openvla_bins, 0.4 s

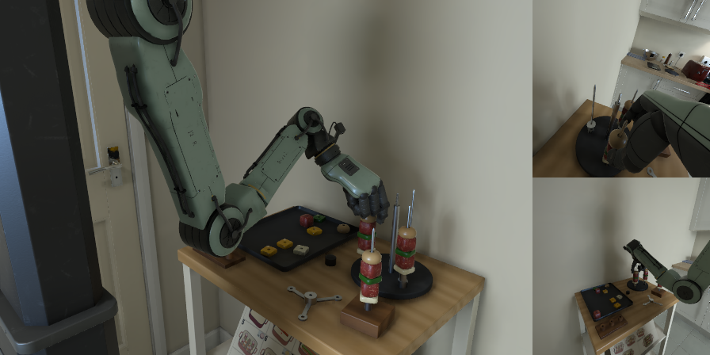R 245 86 1055, 28 82 50, 64 23 -73, 29, tips 20 22 149, 20 89 150, 8 53 84, -14 50 75. Base. Camera 584, -1 -95 -32

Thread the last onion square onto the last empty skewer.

102 118 111 127 111 124 65 128 128 128 128 128 128 128 128 130 128 128 129 128 128 128
